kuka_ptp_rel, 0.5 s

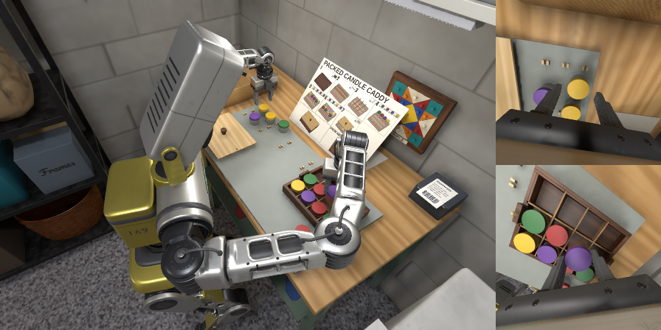R joints 96 11 -90 71 -84 93 -3, 504 -19 115, 0 0 -100, 89 -45 0, 46. L joints 116 74 -121 70 -82 87 -82, 427 553 86, 0 1 -100, 97 23 0, 62. Torso joints 357. Base. Camera 117 -467 818, 15 65 -74, 97 -23 -1

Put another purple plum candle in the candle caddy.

R: PTP_REL {A1 -3.75, A2 0.11, A3 -2.02, A4 0.63, A5 -2.60, A6 -3.80, A7 0.28}
R: GRIP(36.2)
L: PTP_REL {A1 -3.56, A2 -0.32, A3 -0.37, A4 -0.40, A5 0.66, A6 -3.82, A7 -0.17}
